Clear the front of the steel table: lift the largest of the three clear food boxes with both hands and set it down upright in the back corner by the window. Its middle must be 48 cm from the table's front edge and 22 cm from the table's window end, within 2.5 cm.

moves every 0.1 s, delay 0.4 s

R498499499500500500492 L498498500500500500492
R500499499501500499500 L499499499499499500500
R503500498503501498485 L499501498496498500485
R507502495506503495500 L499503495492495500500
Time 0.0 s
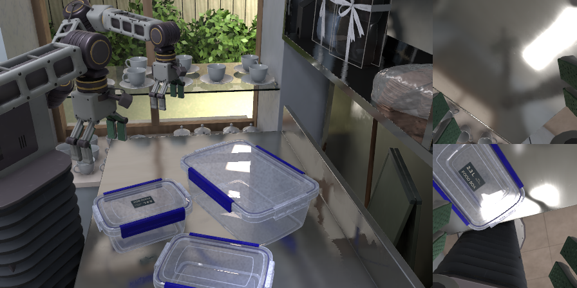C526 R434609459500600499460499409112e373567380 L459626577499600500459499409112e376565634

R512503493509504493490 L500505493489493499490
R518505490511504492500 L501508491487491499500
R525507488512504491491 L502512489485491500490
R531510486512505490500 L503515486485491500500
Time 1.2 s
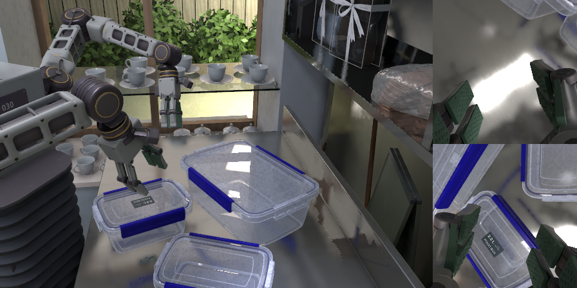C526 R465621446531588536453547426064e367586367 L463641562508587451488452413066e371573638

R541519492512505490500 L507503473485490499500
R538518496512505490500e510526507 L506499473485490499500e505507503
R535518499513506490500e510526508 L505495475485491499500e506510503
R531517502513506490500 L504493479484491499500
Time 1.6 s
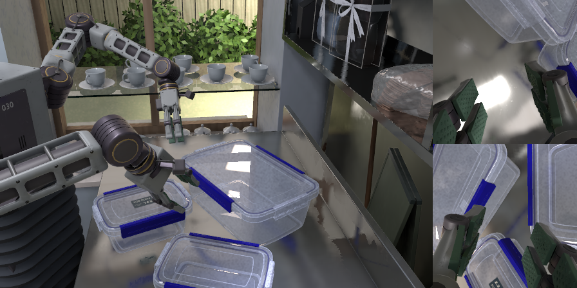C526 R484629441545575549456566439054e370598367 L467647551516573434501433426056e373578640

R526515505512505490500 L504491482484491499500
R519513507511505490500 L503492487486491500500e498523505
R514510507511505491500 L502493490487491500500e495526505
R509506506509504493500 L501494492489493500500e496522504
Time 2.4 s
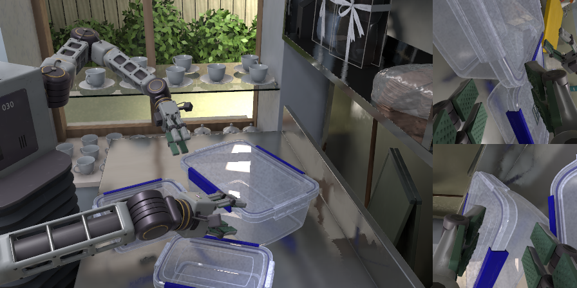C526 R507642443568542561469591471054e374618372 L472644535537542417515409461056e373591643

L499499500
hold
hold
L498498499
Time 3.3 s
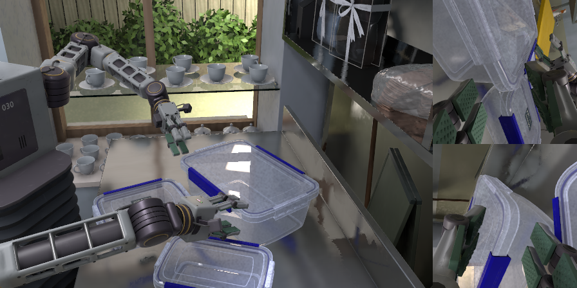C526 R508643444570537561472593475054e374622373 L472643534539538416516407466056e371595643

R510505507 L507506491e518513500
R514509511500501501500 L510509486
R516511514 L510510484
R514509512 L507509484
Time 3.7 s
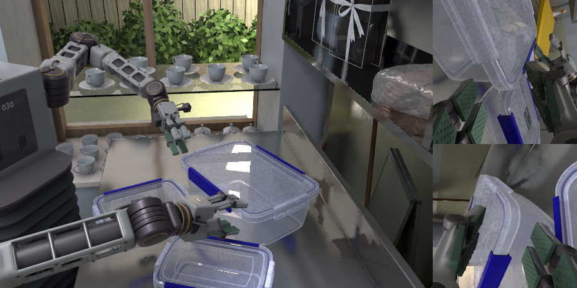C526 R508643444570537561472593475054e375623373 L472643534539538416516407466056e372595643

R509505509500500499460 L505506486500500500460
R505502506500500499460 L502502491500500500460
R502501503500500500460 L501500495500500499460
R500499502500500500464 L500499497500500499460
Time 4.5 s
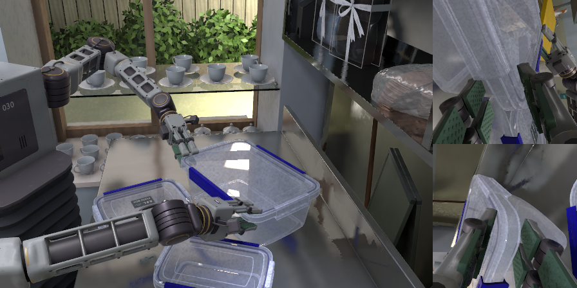C526 R518649452570537561472593475030e383626383 L478649525539537416516407467031e386599642

R498491501 L498490499
R498482501 L498483499
R498474501 L498477499502501498500
R497470501 L497473499
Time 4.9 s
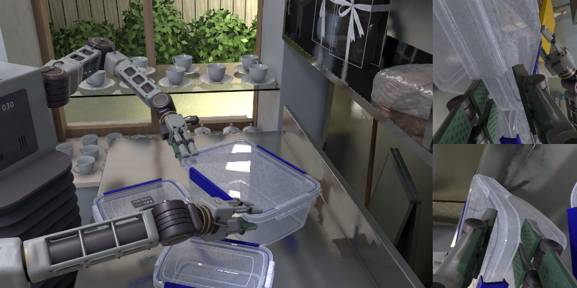C526 R518649452570537561473593475029e383626383 L478649525539537416517407468030e386599642

R497470501 L497473499
R498475501 L498479499
R498482501 L498485499
R498490501 L498492499
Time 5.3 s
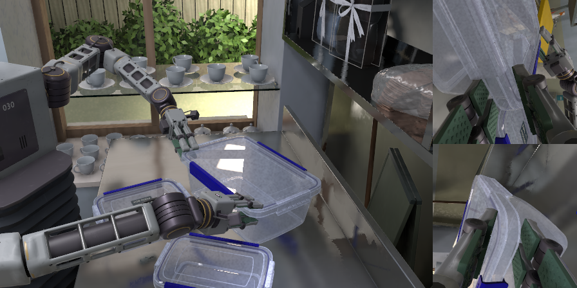C526 R519644452570538561472593475029e383622382 L478643525539536416518407468030e384597642

R498494501 L498496499
hold
R498496501
hold
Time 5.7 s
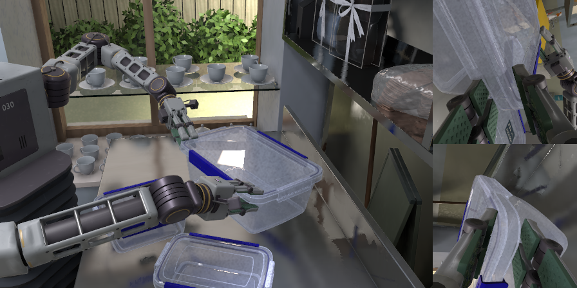C526 R518634452570538561472593475029e384618381 L478634525539536416518407468030e382594642

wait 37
R498496504 L498498502
R498496509 L498498507
R498496516 L498498515
R497496524e508492508 L498498522
R497495532e511489511 L498499530
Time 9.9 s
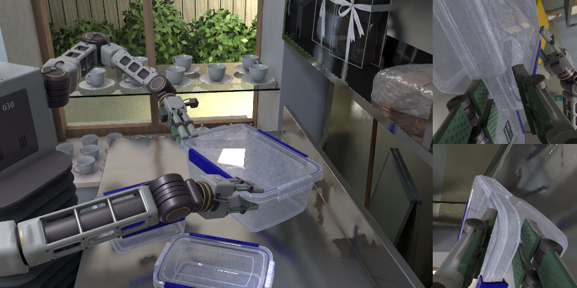C526 R518634452570537561472593475029e384618381 L478634525540536416518407469030e382594642

R497495539e514487515 L498499538
R497496547e517486520 L498499545
R497495551e517486523 L498498550
R497496553500500501500 L499498552
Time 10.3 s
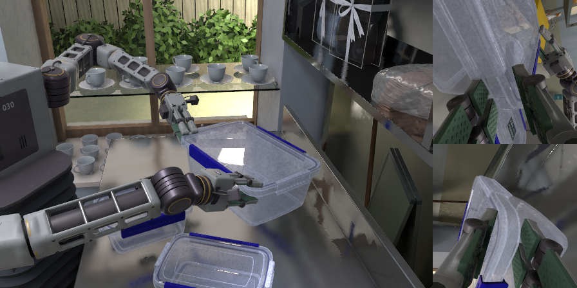C526 R518634462570537560472593475029e386614384 L478634535539536415518407469030e374597643

R497496553 L499499552e480516499
R496496553 L498500552e482528497
R496495553 L498499552503500497500e487525497
R495495553 L498498552e491521497
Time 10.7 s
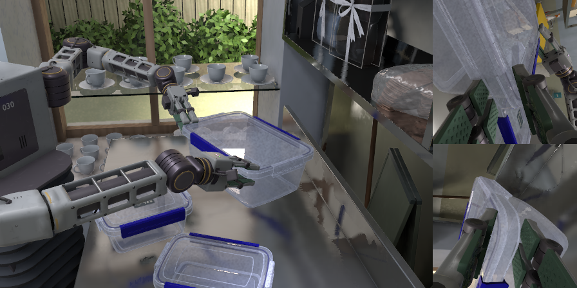C526 R518634483571537560472593476029e393607393 L478634556538536415518407469030e361600643

R495497552 L498499551e495515498
R495498548 L499499547e499507499
R495499543 L499500542
R495501537 L498502536
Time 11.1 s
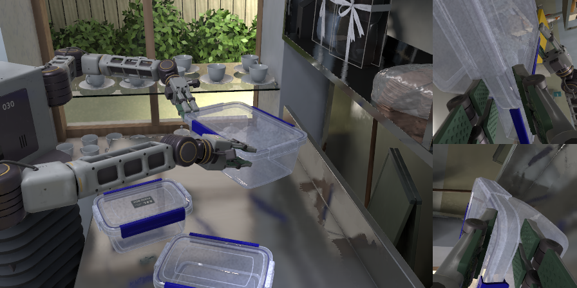C526 R518634507571537560472593476029e400602407 L477634580538536415517407468030e354611642

R495505531 L498506530
R495508524 L499509523
R495512519 L499513518
R496514513 L499515512
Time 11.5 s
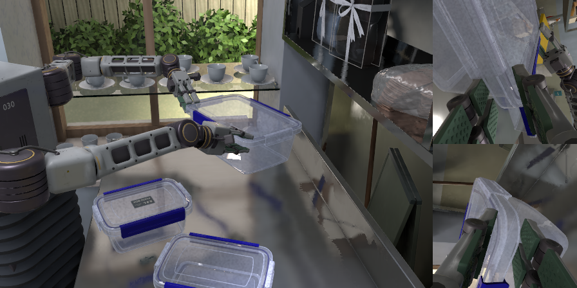C526 R517635526571537560472593476029e405604421 L477635599538536415517407468029e353613641

R496515508 L499516507
R495515503 L499516502
R495514501 L499514500
R496511500500500501500 L499510499502500498500
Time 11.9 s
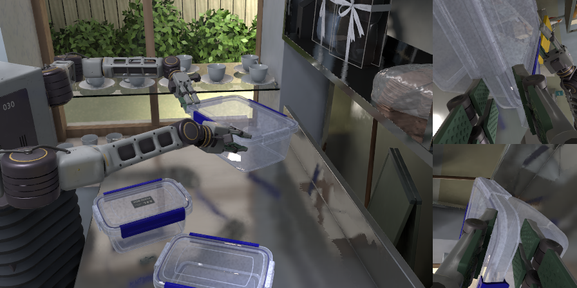C526 R517640534571537560472593476029e406607427 L477640607538536415517407468029e354614641

R496507500 L499507499
R495503500 L498503499
R496500501 L498501499
hold
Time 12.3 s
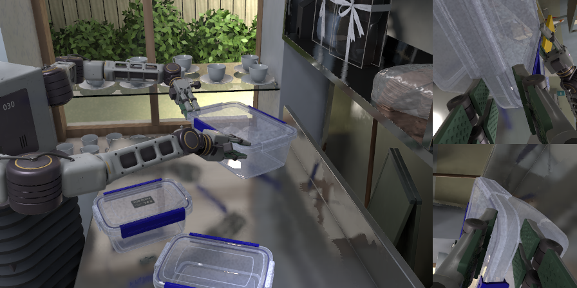C526 R517647536571537560472593476029e405612430 L477648609538536415517407468029e354616641

hold
hold
hold
hold
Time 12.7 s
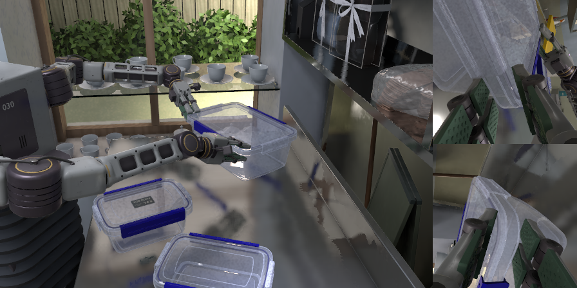C526 R517649535571537560472593476029e405614430 L477649609539536415516407468029e354616641

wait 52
R496500500500500501525 L499501499502501500527
R496501500
L499500499501500500500
hold
R496497497 L497497501
R494495495 L496495504
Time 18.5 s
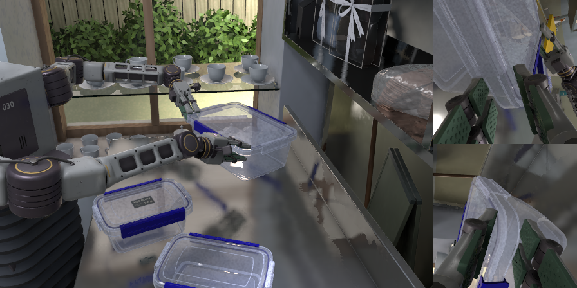C526 R517649536571536560472593476032e405614430 L477650609538537415516407467038e355616641

R489493492 L493493510
R484490489 L491490515
R481486485 L489485519
R480481485 L489480521
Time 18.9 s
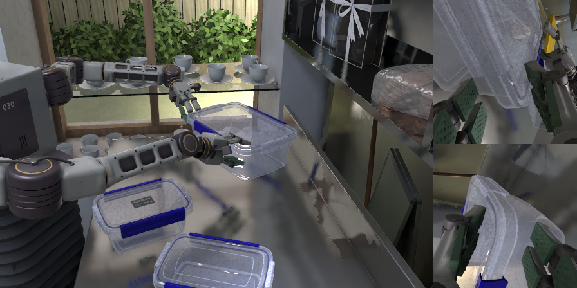C526 R516649535571537560471593476054e405614428 L477649610538537415516407466056e354616641

R482474486 L490474519e501502500
R485470488 L491470516e502510499
R489469492 L493470511e504507500
R493473496 L495473506
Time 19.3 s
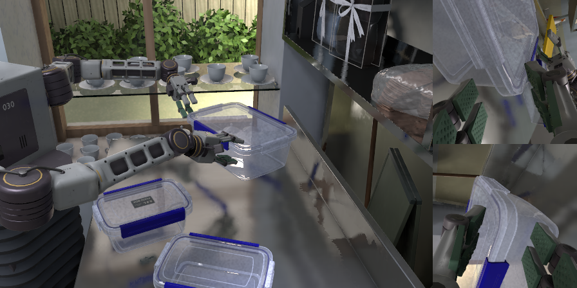C526 R510644530571537560471593476054e404615420 L473645617539537416516407466056e352615641

R496483498 L497484503
hold
L499498499
hold
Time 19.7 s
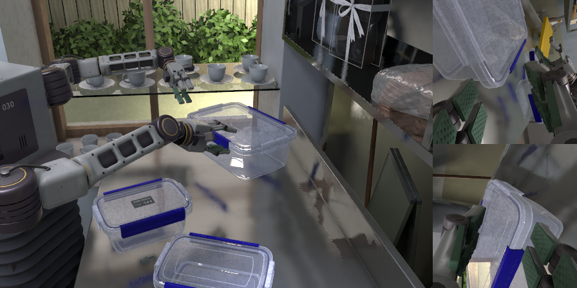C526 R504631525571537560471593476054e402608411 L470632623539537416516407466056e351617640

hold
hold
hold
hold
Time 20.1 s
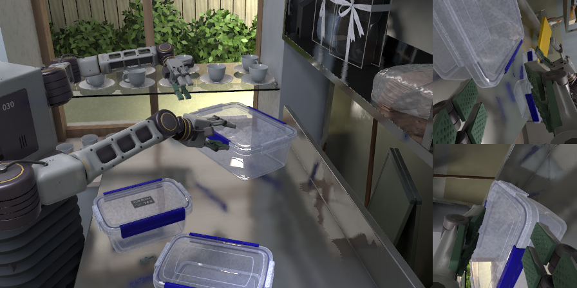C526 R504630525571537560471593476054e402607411 L470631624538537416516407466056e351616640

hold
hold
hold
hold
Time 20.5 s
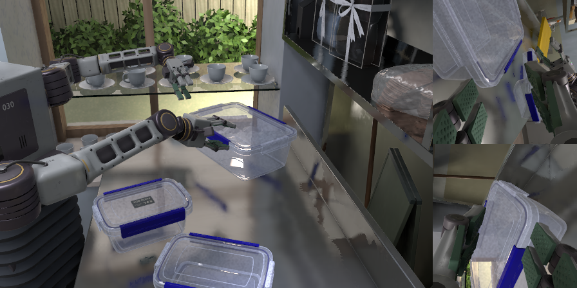C526 R504630525571537560471593476054e402607411 L470630624538537415516407466056e351616640

hold
hold
hold
hold
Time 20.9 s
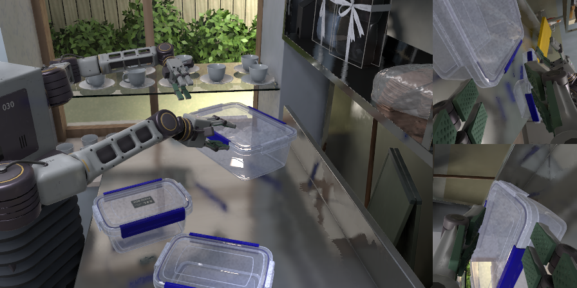C526 R504630525571537560471593476054e402607411 L470631624538537415516407466056e351616640

done
